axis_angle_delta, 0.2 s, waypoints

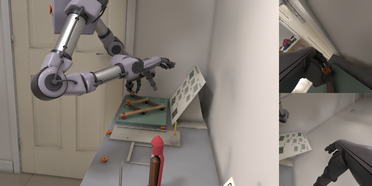R 352 -149 346, 70 8 -71, 59 48 65, 96, tips 15 -12 123, 26 105 124, 5 106 125, -16 106 122, -40 102 103. L 428 535 59, 0 -1 -100, 68 -73 1, 28, tips 15 -26 124, 22 -69 125, 5 -69 125, -11 -40 66, -27 -38 59. Base. Camera -109 -1347 690, 28 91 -31, 96 -28 6

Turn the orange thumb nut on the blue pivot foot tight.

right position: -0.1 0.0 -0.1; rotation: -0.02 0.95 0.30 0.1; index: 0.0 0.0 0.0; middle: 0.0 0.0 0.0; ring: 0.0 0.0 0.0
left position: -0.3 -0.1 0.0; rotation: 0.15 0.50 0.85 0.7; gripper: 2.7; thumb: 0.0 -0.1 0.0; index: 0.0 0.0 0.0; middle: 0.0 0.1 0.0; ring: 0.0 0.0 0.0; little: 0.0 0.0 0.0
base: 0.0 0.0 0.0
